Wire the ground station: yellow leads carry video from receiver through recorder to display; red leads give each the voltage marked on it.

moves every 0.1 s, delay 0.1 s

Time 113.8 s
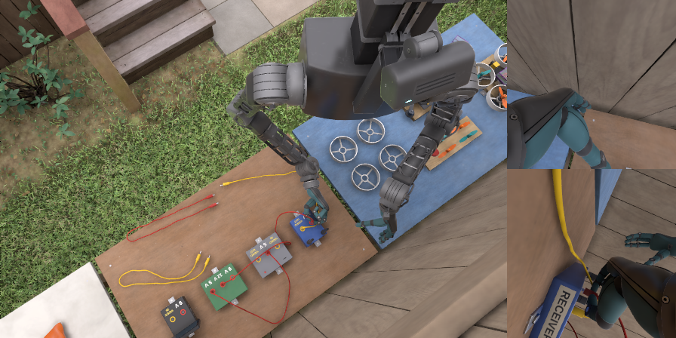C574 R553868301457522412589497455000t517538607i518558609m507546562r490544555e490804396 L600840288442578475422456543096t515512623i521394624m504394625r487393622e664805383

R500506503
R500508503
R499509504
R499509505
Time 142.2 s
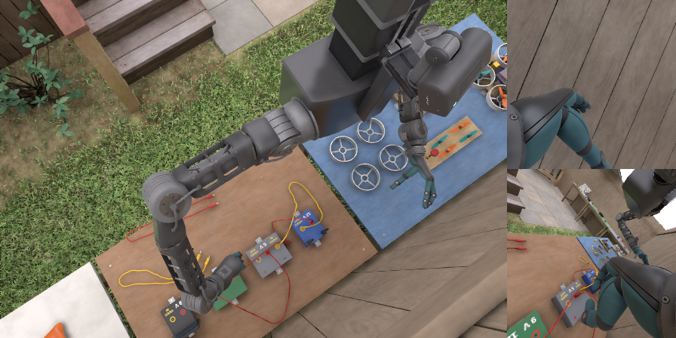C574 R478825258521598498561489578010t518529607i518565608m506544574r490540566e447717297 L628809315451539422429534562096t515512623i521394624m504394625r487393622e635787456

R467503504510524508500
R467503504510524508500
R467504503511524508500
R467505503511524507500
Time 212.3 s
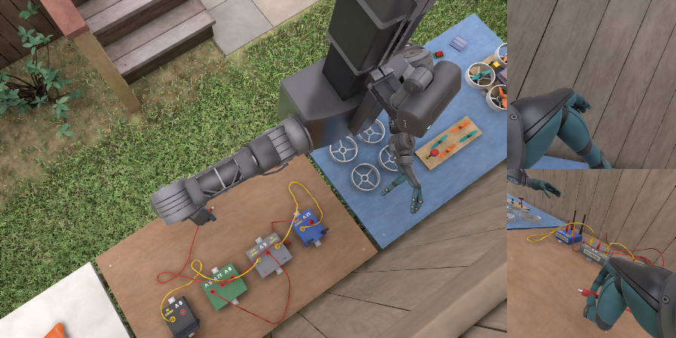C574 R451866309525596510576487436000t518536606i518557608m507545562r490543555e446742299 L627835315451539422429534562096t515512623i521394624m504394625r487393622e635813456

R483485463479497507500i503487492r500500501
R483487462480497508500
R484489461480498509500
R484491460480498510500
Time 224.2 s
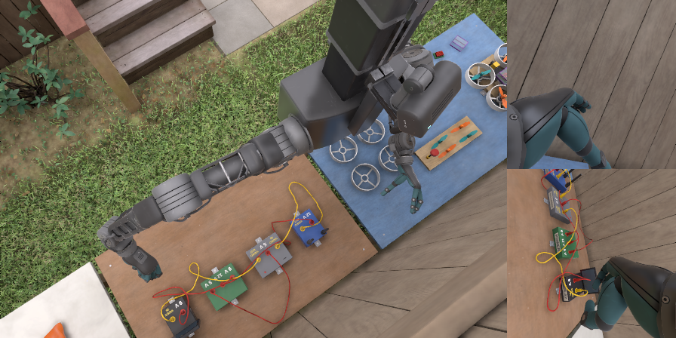C574 R405830253480584450592498460013t518527606i517567608m507543574r490540566e451726298 L628835315451539422429534562096t515512623i521394624m504394625r487393622e635813456

hold
hold
hold
hold
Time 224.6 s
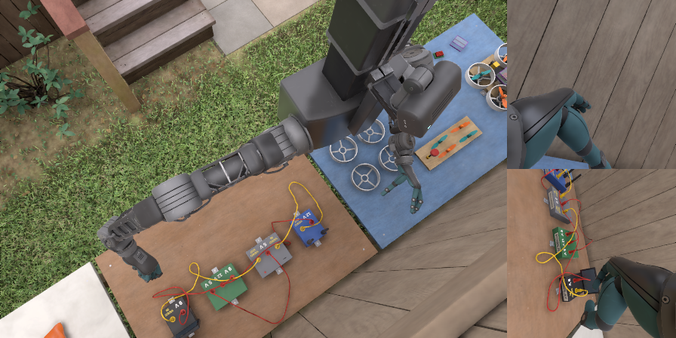C574 R405830253480584450592498460013t518527606i517567608m507543574r490540566e451726298 L628835315451539422429534562096t515512623i521394624m504394625r487393622e635813456

hold
hold
hold
hold
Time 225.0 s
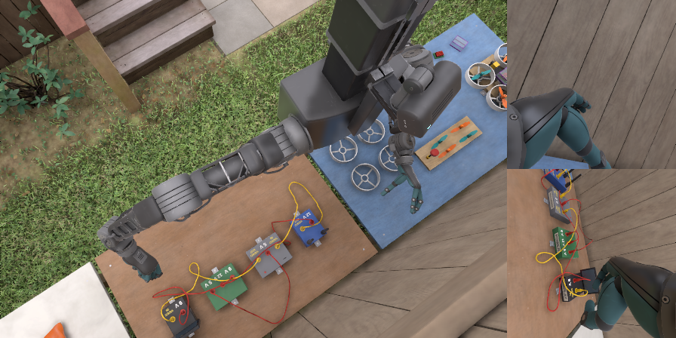C574 R405830253480584450592498460013t518527606i517567608m507543574r490540566e451726298 L628835315451539422429534562096t515512623i521394624m504394625r487393622e635813456

done
